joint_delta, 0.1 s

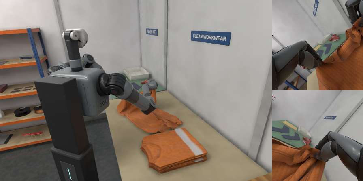R joints 32 29 -27 76 29 -19 11, 779 -177 200, 57 21 -79, 74 29 61, 2, tips 15 33 125, 24 50 125, 6 52 126, -13 48 121. L joints 100 20 -124 93 38 -81 142, 646 -1 191, 46 20 -87, -80 -32 -50, 0, tips 16 -39 124, 24 -49 125, 6 -49 125, -13 -47 121. Torso joints 742. Base. Camera -651 -662 791, 84 38 -38, 38 -92 -6

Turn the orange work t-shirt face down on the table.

R539537464456580540475498t504525492i499487495m500490495r500500499 L485496503465441533476500t502480492i499512495m500507496r500499500 T495 B500500500
